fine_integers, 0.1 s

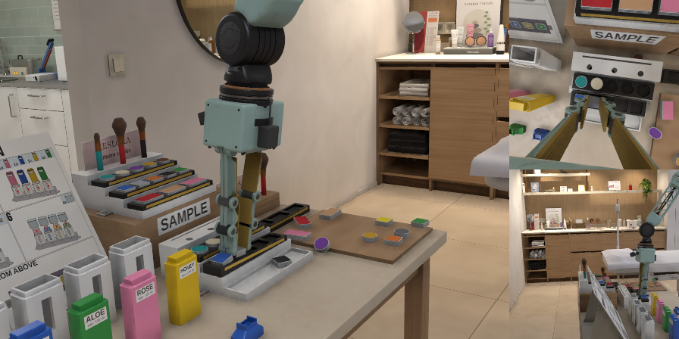R 735 8 77, 8 10 -99, 1 -100 -10, 27. Camera 93 798 455, 58 -77 -25, -81 -59 -5
73497,826,7652,-30424,-81,-1289,2663

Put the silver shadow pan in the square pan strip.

73394,731,6900,-30332,-129,-959,1556
